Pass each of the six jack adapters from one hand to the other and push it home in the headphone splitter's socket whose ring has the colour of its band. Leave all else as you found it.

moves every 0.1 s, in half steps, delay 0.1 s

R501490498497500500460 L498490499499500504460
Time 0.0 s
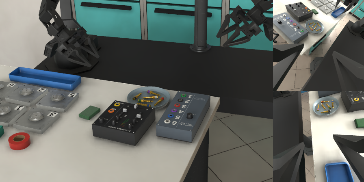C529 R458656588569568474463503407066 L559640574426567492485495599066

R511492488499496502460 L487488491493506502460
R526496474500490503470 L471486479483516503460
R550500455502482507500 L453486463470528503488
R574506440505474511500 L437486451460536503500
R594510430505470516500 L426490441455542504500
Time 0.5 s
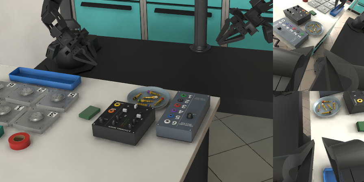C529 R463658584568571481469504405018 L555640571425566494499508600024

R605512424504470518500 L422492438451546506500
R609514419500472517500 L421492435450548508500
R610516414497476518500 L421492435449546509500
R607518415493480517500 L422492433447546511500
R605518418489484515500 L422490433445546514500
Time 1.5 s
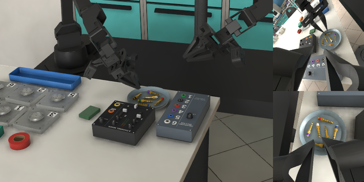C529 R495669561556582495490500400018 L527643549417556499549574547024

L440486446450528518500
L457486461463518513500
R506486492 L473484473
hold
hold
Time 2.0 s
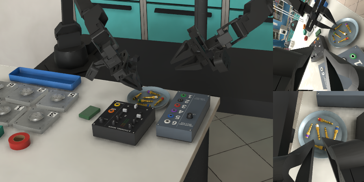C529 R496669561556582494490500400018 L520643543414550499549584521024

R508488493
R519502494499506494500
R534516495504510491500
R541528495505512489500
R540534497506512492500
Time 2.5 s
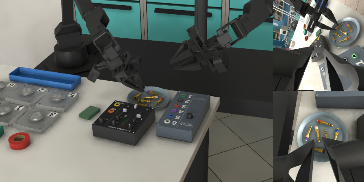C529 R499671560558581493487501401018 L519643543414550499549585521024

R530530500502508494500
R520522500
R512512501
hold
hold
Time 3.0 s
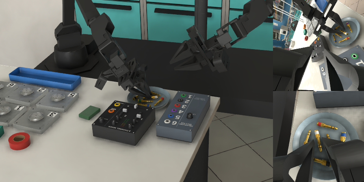C529 R503676560560580493484503401018 L519643543414550499549585521024

hold
R503494500498500499482
hold
hold
hold
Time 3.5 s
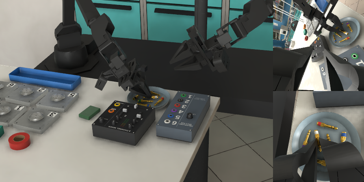C529 R503676560560580493483503401005 L519643543414550499549585521024

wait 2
R504452498495500496500 L484488498496500505500
R505412494489500495500 L472494502
R505384484484512495500 L462498502
R508362469474528496500 L459498505
R506362458468548494500 L467494501
R505372449465562490500
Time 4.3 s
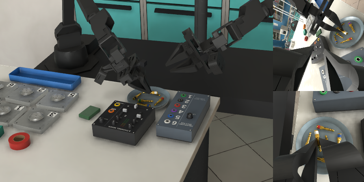C529 R503668558558580486475501403005 L515646543414550499549585520024

R503378445463570483500
R500384446463568476500
R501392454464556474500 L493480500
R502404464469540475500
R501422481476524482500
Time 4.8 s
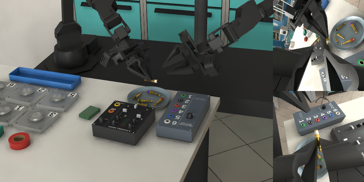C529 R503654547550569448436490424005 L514646543414550499549585520024

R500438493
hold
hold
L487486498500500507500
R499452504 L480494497501500508500
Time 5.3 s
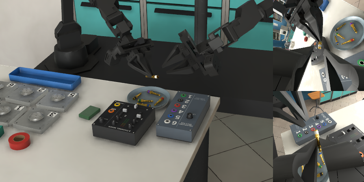C529 R503651545549564441430489430005 L514646544414550499549585520024

L472500497503500510500
L470502498505500511500
L467502498
L467500498
L470494498
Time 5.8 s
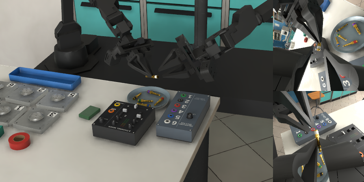C529 R503651545549564441430489430005 L510650543412547501546586523024

L474490498499500504476
hold
hold
hold
hold
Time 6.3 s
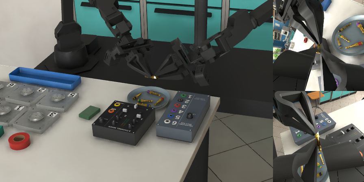C529 R503651545549564441429489430005 L507651543412547501546586523008

hold
R505452506492498494515
hold
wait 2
R493446512492500497500 L503470492494502505500
R477436525490498500500 L521452478488504506500
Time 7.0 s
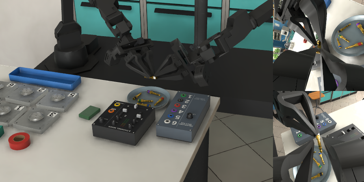C529 R503651545549564441430489430020 L507651543412547501546586523008

R470434540488488513494 L528452461472514502500
R475442548482470534500 L525464446454526496500
R483470547481452556500 L515468439433538490500
R491508546482442571500 L507470436421546487500
R497522542486436577500 L506484435415548480500
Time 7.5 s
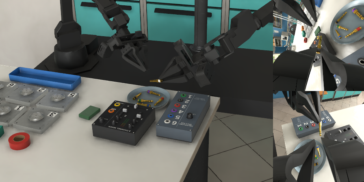C529 R499650552544572446446473420014 L511650536414552502552585495008

R497524538487434579500 L506488435415550477500
R497526535489434579500 L504486434414550475500
R498526533491434580500 L505484432414550472500
R498524533491434580500 L507484433415550470500
R498522533494434580500 L506484435415550467500
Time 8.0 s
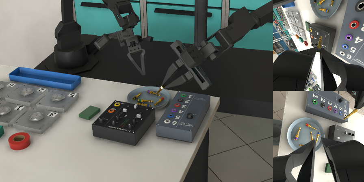C529 R498657559525586456499455411014 L512651526424565498553561441008

R496522532495436581500 L503486438420548467500
R498520530498436580500 L503490442426544466500
R496520529498438580500 L500502456441534472500
R496522526501440580500 L500518473461522482500
R491528519502448571500 L499520487478512489500
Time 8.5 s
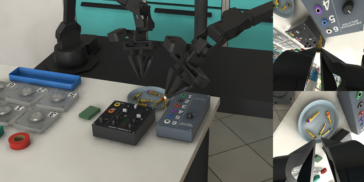C529 R496665567491591460563474427014 L514653514439577482536507407008

R487536508503462554500 L498510493490506497500
R487534498501478536500 L498502499
hold
R492510497
hold
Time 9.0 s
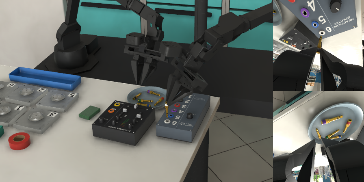C529 R494672568472586458581498441014 L514656513441578480532500405008

hold
R494508488499496502500 L500470500495500506500
R491518479497494500500 L504452498493500510500
R487528473 L504450498492500511500
R486530475 L504454498
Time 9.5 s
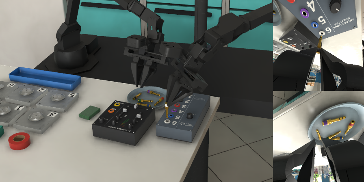C529 R493674567472586457582498443014 L514657513441578480532500405008

R489526482 L502474494496500509500
R492520487 L500494493499500504500
L500502493
L501508496
L500510497
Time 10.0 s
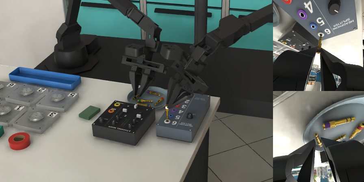C529 R492678564473586457583498444014 L514658512440578480532500405008

hold
hold
hold
R497500498498502499486
hold
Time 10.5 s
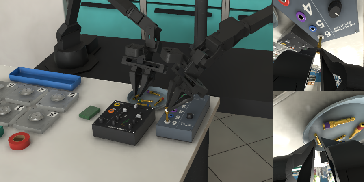C529 R492678564473586457583498444014 L514660512440578480532501405008

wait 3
R497500498500500500500
hold
hold
R502454497495498496500 L500506497
R510412493489494495500 L501520498497500500500
R528388486477478498500 L501524498
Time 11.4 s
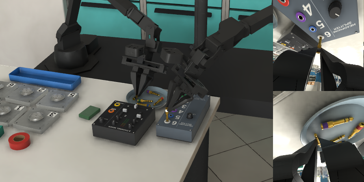C529 R492678564473586457583498444005 L514661512440577480532501405008

R549372474463460503500 L501520498497500500518
R569374464451440509500 L501514498
R583382457444426516500 L501500498497500500500
R589388456441420519500 L496452499496500505500
R590396459442420522500 L490404497494500508500
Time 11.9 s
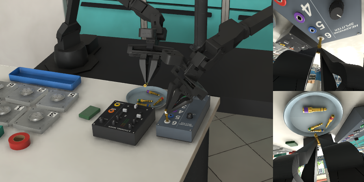C529 R503663558485570430598498478005 L513662512439577479532500405026

R579414466450432521500 L485390497493500510500
R563434474461444519500 L484402498493500510474
R541450485475464511500 L488454499495500506500
L492500501499500502500
L494520501500500500500
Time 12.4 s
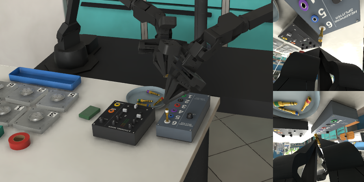C529 R514656553504552415599509511005 L512655512439576478533499405000

R503474500 L496532502501502498500
L502544504502502494500
L508548506503502492500
L512560507504502488500
L514570508505502486500
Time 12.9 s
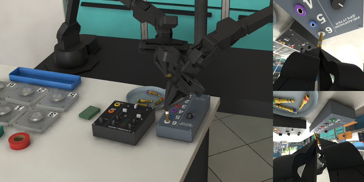C529 R515656553506551414599510512005 L512660512440577479532499405000

L512570507
L512572507505502489500
L511570505
L511566505
hold
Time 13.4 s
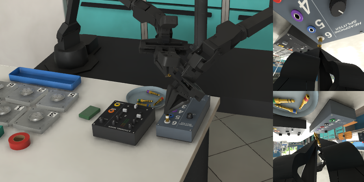C529 R515656553506551414599510512005 L512663512440577479532499405000

hold
L502510501506500492500
L497476498505498494500
L494468498
L494466498
hold
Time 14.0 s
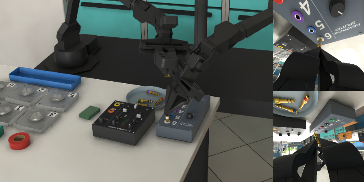C529 R515656553506551414599510512005 L512663512444580481533500405000

hold
L500438503501498508524
L509406511508496513500
L520398537528490516500
L527396562550486519500
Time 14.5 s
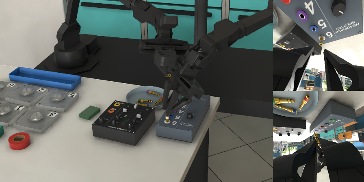C529 R514656553506552414599510512005 L513661514444582486534507406024

L531398582569482521500
L535414595583484519500
L538420600588486515500
L540420601592488513500
L540420601591492512500
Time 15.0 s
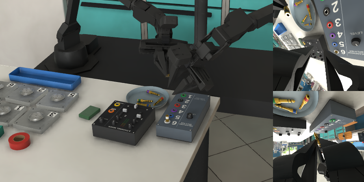C529 R514656553506552414599510512005 L518653530439576523542556429024

L537426599587494509500
L519456586571496505500
L502484568550498502500
L494494545529500501500
hold
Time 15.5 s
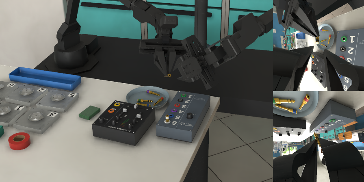C529 R514656553506552414599510512005 L522650545437559551544581461024

L495496516
hold
L497496508503500502500
L492500511
L484508518502500504500
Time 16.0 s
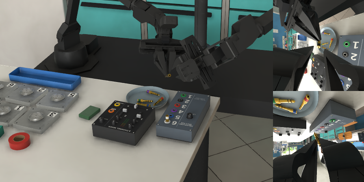C529 R514656553506552414599510512005 L521650546438557553544582464024

L477512525502500504500
L473514527502500504500
L477512525
L481506519
L489502512
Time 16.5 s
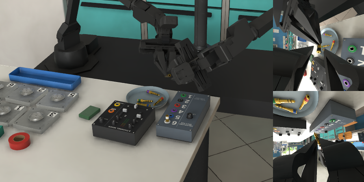C529 R514656553506552415599510512005 L517654550437556554544583465024

hold
hold
L498494503500500503476
hold
hold
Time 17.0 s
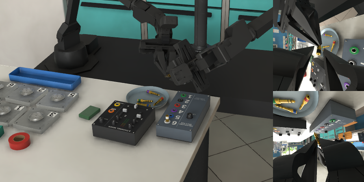C529 R514656553506552415599510512005 L517654550437556554544583465008

hold
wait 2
R500474500496498499515
hold
hold
R500474500495500496500
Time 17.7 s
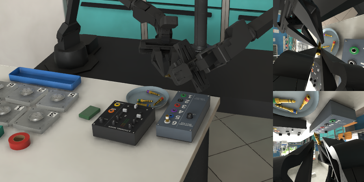C529 R514656553506552415599510513020 L517654550437556554543583465008

R499462512 L501474496495500504500
R494444532496500495500 L508442479484502508500
R486438549504496498500 L514426468463506510500
R478440551516486505497 L516424465436510510500
R473456544530476510500 L518432471414518509500
R468478534538468513500 L521444478401522507500
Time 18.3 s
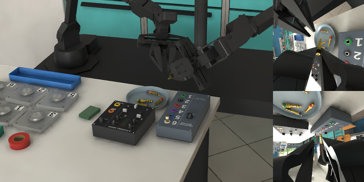C529 R513654559506557418597514517017 L519653546440565546543575450008

R468488526539462508500 L521452481396528503500
R469490525536458502500 L523458482397532499500
R471490523532456496500 L523460482401534497500
R472488522529456491500 L522462484408534497500
R473488520522456487500 L517470487426530500500
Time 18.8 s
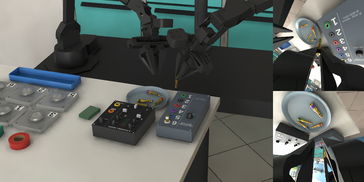C529 R507660564521580444585514551017 L523653541450586504528521406008

R475488521517456483500 L513482492448520504500
R475488521511456478500 L507488498469512505500
R476488519506458475500
R482500511502468474500 L503470502
R493524500503480480500
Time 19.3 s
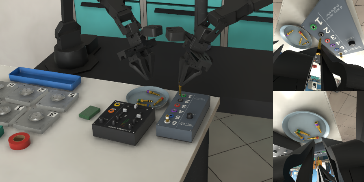C529 R503665569542583464564500576017 L525657540452587491519500402008

R502532494502492487500
R506528492
R504520495
hold
hold
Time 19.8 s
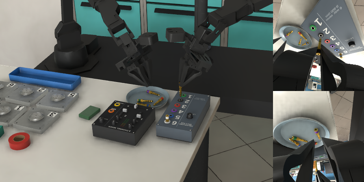C529 R503670568548581467561495579017 L525657540452587491519500402008

R511502488498500496500 L500482500498500506500
R524508481498498496500 L500502497500500503500
R531516475 L498508496
R532514474 L498512496
R525510479 L499512494
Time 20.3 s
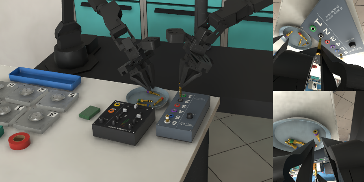C529 R505674566548582469561494579017 L525658540452587491519501402008

R517504483 L501510496
R514496488 L501510496
L500510497
R509490491 L500506497
hold
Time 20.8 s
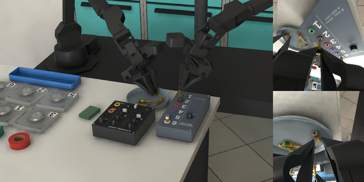C529 R507676565549581468561494579017 L525661540452587491519501402008

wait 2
R508492493
R508496493
hold
R508496493497500498483
hold
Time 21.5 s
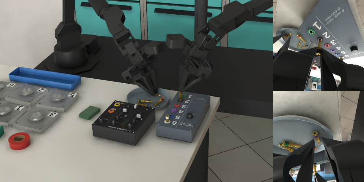C529 R508676565549581468561494579006 L525662540452587491519501402008

hold
hold
R504496495
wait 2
R505454496495500496500 L501508498
R508416493494502491500 L502520501
R505396486503518482500 L502524501
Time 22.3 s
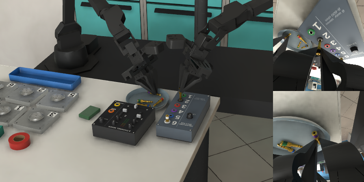C529 R508676565549581469561494579005 L525663540451587491519501402008

R505386476513536472500 L502522501500502500519
R500410466528556466500 L500512500500502500500
R500444460539566464500 L498496499499500502500
R496454458544572460500 L492444494497498508500
R497462456547572460500 L488398493493498512500
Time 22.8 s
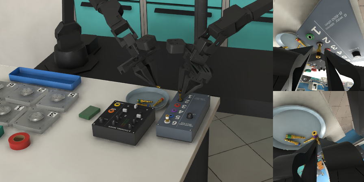C529 R508666560553579468580466549005 L525666540452587492519501402027

R495464456548572461500 L486386492
R497458456550570459500 L486398495493500512474
R497456456550570459500 L491442499496500509500
R497454456548570458500 L493484502499500504500
R496454458550570459500 L493502502500500503500
